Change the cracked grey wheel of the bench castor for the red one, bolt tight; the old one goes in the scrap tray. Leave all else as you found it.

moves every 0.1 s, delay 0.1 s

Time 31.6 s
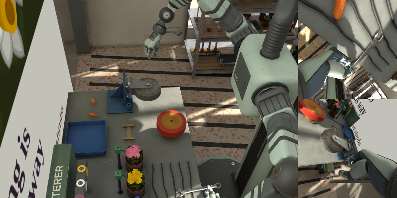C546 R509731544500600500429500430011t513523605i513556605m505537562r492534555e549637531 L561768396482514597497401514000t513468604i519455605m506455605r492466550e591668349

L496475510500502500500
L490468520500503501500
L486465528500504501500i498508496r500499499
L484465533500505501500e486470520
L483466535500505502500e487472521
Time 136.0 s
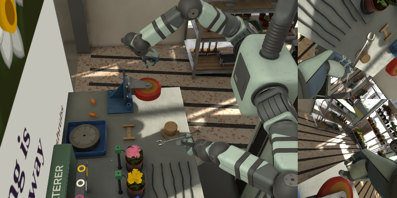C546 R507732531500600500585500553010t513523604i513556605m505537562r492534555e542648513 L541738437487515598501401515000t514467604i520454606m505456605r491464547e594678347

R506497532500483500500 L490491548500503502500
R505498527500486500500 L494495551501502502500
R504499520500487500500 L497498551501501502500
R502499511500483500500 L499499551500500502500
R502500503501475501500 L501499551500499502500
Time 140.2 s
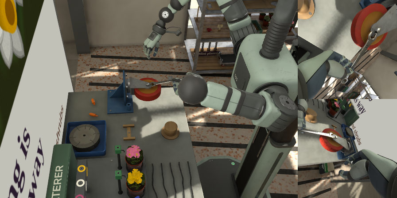C546 R509731545500600500428500431011t513523604i513556605m505537562r492534555e567630556 L536741515482514597507402516000t513467604i519454605m505456605r491464547e537664422

L501509499
L501509499
L501509499
L501506499
hold
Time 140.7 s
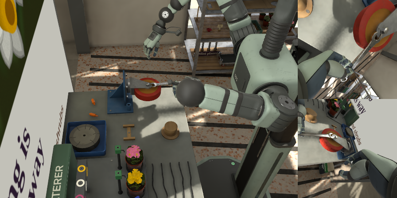C546 R509731545500600500428500431011t513523604i513556605m505537562r492534555e567630556 L536746515482514597507402516000t511468604i519455605m505455606r491464547e536669422

Li499506498m500506497
hold
Lt501484494i499508497m500508496
L499500499500504500500t503472485i497514493m499514492r500500501
L498500498500509500500t507461473i495521488m498520486
L498500498500508501500
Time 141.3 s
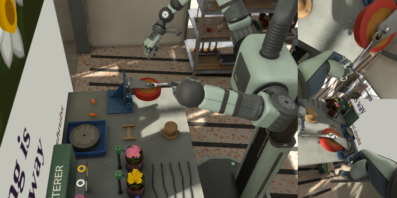C546 R509731545500600500428500431011t513523604i513556605m505537562r492534555e567630556 L536747515482514597507402516000t511467604i520456605m505455606r491464547e536669422

Lt507462473i494522487m497522485
L500500498r500500499
L498499498
L496499497
L496499497
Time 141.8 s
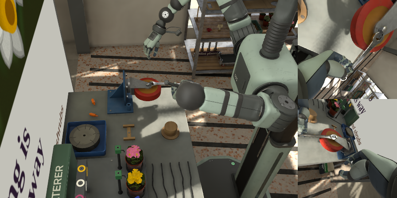C546 R509731545500600500428500431011t513523604i513556605m505537562r492534555e567630556 L535746514491514599509402515000t512466603i520456605m506455606r491464547e536669419

L496499497
L496499498500500500500
L495499497
L494499497
L493499496500500500500
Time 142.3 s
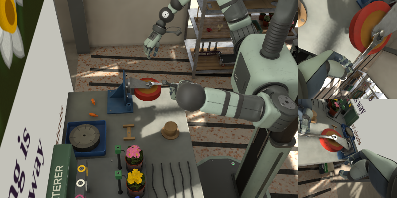C546 R509731545500600500428500431011t513523604i513556605m505537562r492534555e567630556 L533746513491514599509402515000t511466603i520456605m506455606r491464547e536669418

L494499496
L495499497
L497500499501500501500
hold
hold
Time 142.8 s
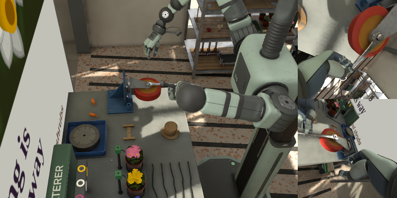C546 R509731545500600500428500431011t513523604i513556605m505537562r492534555e567630556 L531746513492514599509402515000t511466603i520456605m506455606r491464547e536669417

L499499495500503500500
L498499492500507500500t509462473
L498500489500510501500
L497500487500512501500
L496500485500514500500
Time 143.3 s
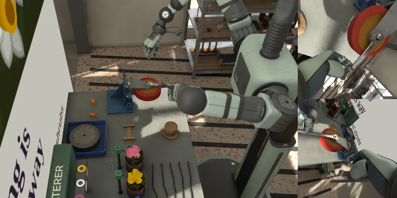C546 R509731545500600500428500431011t513523604i513556605m505537562r492534555e567630556 L531746510501514599510402514000t512466603i520456605m506455606r491464547e536669414

L495500486500514500500
L495500487500511500500
L496500490500509500500
L497500493
hold
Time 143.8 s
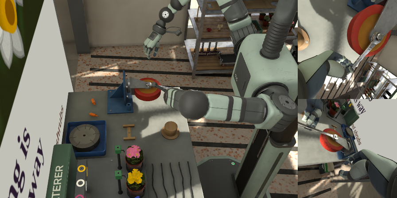C546 R509731545500600500428500431011t513523604i513556605m505537562r492534555e567630556 L531746505523514596513401512000t512466604i520456605m506456606r491464547e537668409

hold
hold
L497501496501501501500m497523484
L497501494501503501500
L496501493500504500500
L496500493500505500500
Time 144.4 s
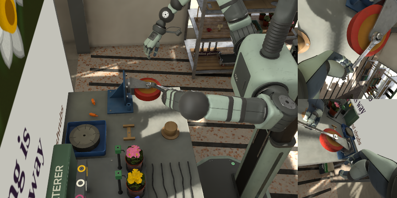C546 R509731545500600500428500431011t513523604i513556605m505537562r492534555e567630556 L531746503527514595514401510000t512466604i520456605m506456606r491464547e537668408

L496500493500505500500
L496500493500505500500
L495500492500505500500
L495501492500505501500
L495501492500505501500
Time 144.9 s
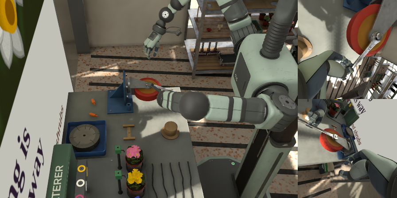C546 R509731545500600500428500431011t513523604i513556605m505537562r492534555e567630556 L530746501535514593514401509000t512466604i520456605m506456606r491464547e537668408

L495501493500505500500
L495500493500505500500
L495500492500505500500
L494500492500505500500
L494501493500505501500
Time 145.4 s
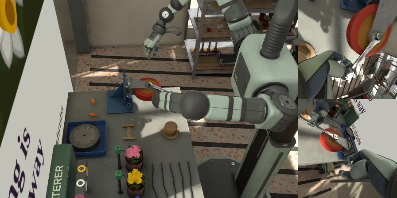C546 R509731545500600500428500431011t513523604i513556605m505537562r492534555e567630556 L529746499545514588515401508000t512466604i520456605m506456606r491464547e537668408

L494501493500505501500
L494501493500505500500t509461472
L501500499500499500500
hold
L500500498
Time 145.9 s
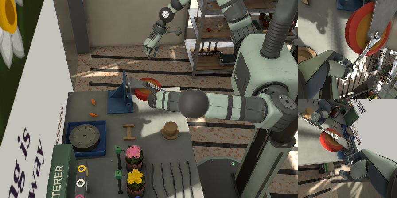C546 R509731546500600499428500431011t513523604i513556605m505537562r492534555e567630556 L529746498551514585516401507000t512466604i520456605m506456606r491464547e537668410

hold
hold
hold
L498500496500502500500
L497500495500504500500
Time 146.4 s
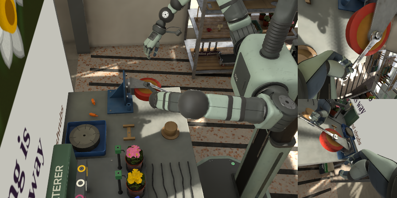C546 R509731545500600500428500431011t513523604i513556605m505537562r492534555e567630556 L529746498550514585516401507000t513466604i520456605m506456606r491464547e537668409

L497501494500505500500
L496501492500504500500
L496501492500503500500
hold
hold
